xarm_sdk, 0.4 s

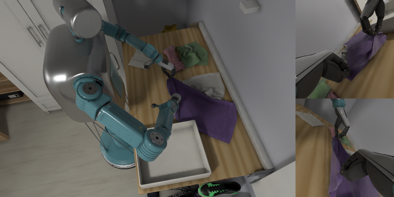R 418 -120 878, 5 14 -99, 64 75 14, 0, tips 16 46 121, 20 54 124, 3 56 125. L 440 90 888, 10 -10 -99, -88 46 -13, 0, tips 16 -46 122, 24 -51 124, 5 -54 125. Base. Camera 256 -713 1915, 1 55 -84, 98 -18 -11
right.set_servo_cartesian([418.4, -120.1, 878.1, 172.2, -2.8, 139.8])
right.set_gripper_position(0)
right.move_thumb(15.8, 46.2, 121.3)
right.move_index(20.0, 54.4, 123.9)
right.move_middle(3.5, 56.5, 124.9)
left.set_servo_cartesian([440.2, 90.2, 887.8, -172.3, -2.3, -117.8])
left.set_gripper_position(0)
left.move_thumb(16.1, -45.8, 121.9)
left.move_index(24.4, -50.6, 124.1)
left.move_middle(4.5, -53.9, 124.7)
base.move(0.0, 0.0, 0.0)

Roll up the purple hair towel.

right.set_servo_cartesian([440.3, -125.7, 919.3, 172.1, 1.2, 136.1])
right.move_thumb(18.3, 61.9, 113.9)
right.move_index(20.0, 42.6, 118.6)
right.move_middle(4.2, 48.8, 121.3)
left.set_servo_cartesian([449.4, 87.6, 923.0, -171.5, 0.1, -119.0])
left.move_thumb(17.8, -63.2, 113.6)
left.move_index(20.2, -38.4, 118.2)
left.move_middle(4.9, -46.2, 121.1)
